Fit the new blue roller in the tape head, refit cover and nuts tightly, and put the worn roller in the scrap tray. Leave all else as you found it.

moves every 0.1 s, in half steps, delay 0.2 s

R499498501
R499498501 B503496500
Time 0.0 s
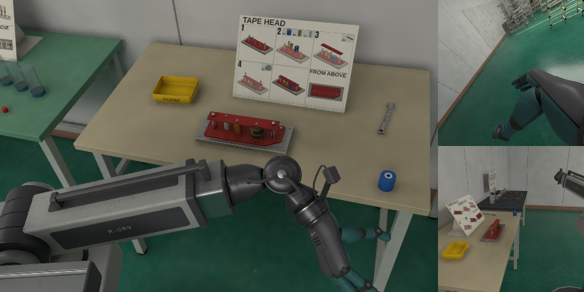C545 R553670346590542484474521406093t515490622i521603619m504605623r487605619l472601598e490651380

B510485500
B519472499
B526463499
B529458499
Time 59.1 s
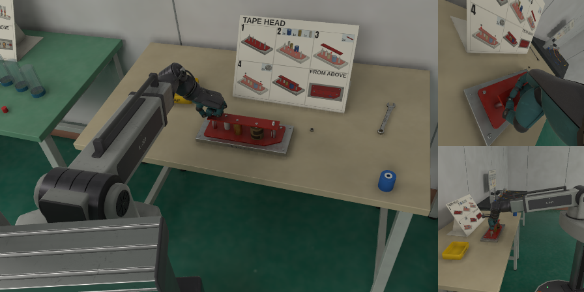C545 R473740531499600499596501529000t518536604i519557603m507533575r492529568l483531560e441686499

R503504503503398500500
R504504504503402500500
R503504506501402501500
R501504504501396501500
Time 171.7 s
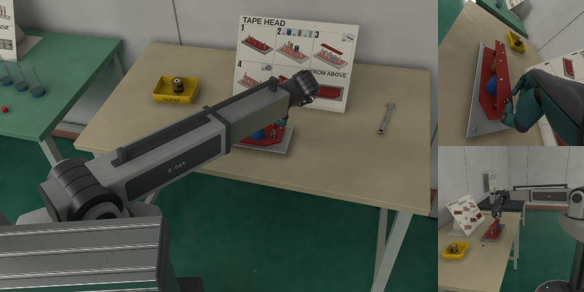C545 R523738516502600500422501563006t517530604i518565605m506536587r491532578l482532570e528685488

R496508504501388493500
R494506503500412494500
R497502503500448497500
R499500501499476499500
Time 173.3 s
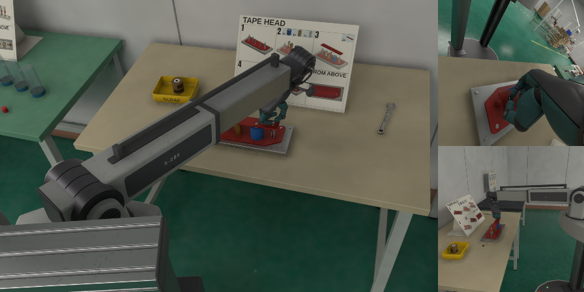C545 R523740516505600505406507465000t517536604i519560604m506536587r491532578l482532570e527686509

R503500500496570507500m500498496r500499496
R506502500496600510500t500504498i501496498m500499496r500499496l501500497
R504502499497614508500i501495498m500499496r500499496l501499497
R503502497497616506500t500505498i501494497m500499496r500499496l501499497
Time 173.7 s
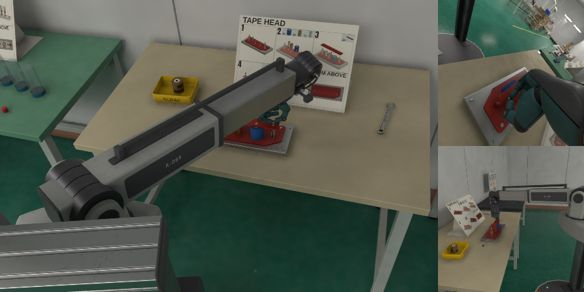C545 R523740516503600502400503503000t518536603i519558603m506534583r492531575l482532567e530686504

R501502499499618501500t500505497i501493496m500499496r500499496l501500497
R501504499500618500500t500506497i501492496m500499496r500499496
R500504497500616500500t501507496i502492496m500499496r500499496l501500498
R499504499500616500500i502491495r500500496l501500498
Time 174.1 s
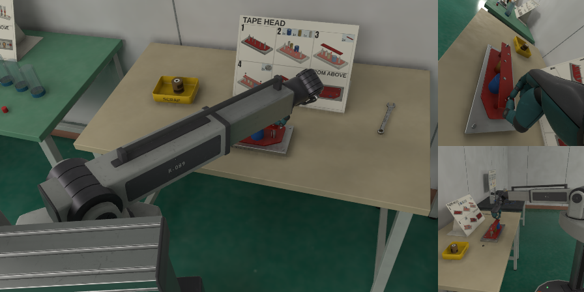C545 R524740516500600499436501577000t518537604i519558603m507533578r492530571l483531563e527687484

R497504497500618497500t501508495m500500497l501500498
R497504497500616497500t500509494i501490494m500500497r500500497l501500498
R494506497500610497500t500510494m500500497r500500496
R496506499500604497500
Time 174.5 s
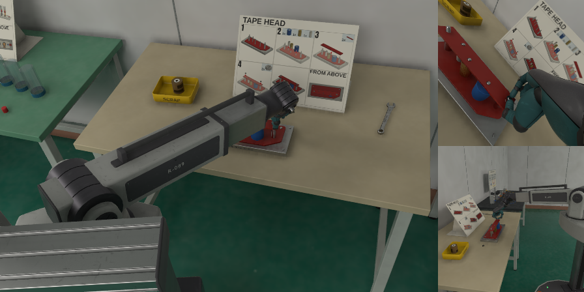C545 R524739515499600499517501599000t519536604i520557603m507533574r492529568l483531560e507686472

R496506499499602499500m500500498r500500497l500500499
R494506500497602497500
R494506500497604497500
R494506503497610497500
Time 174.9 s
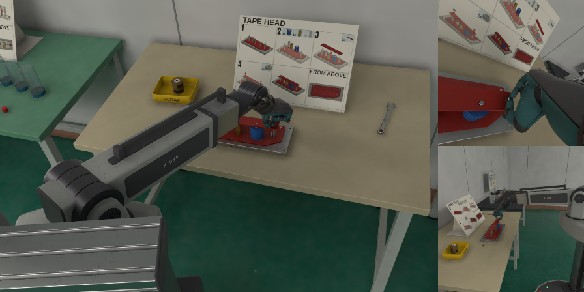C545 R523739514499600500580501559000t518537604i519557603m507533571r492529565l483531558e489686475

R494506503497616497500
R496506504497618497500
R497506506497618500500
R497506506497616500500
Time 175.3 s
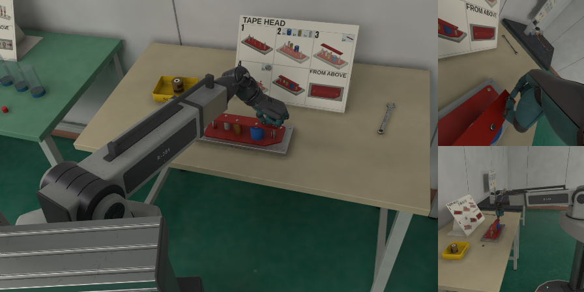C545 R522739514500600501598500482000t518537604i519557603m507533571r492529565l483531558e481686492

R499506507499616499500
R499504507501618499500
R500504506504618499500
R500504506507618499500
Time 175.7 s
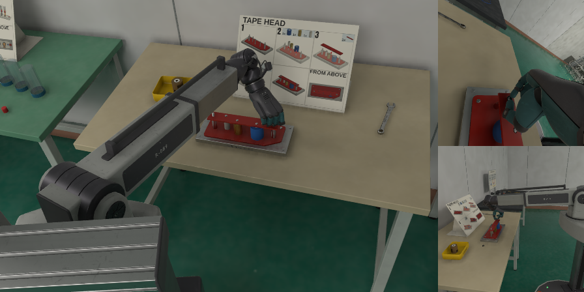C545 R521739515502600502541501409000t518537604i519557603m507533571r492529565l483531558e492687517

R501504504507596499500
R503504503504550501500t500511492m500500499r499500498l501500499
R501504501
hold
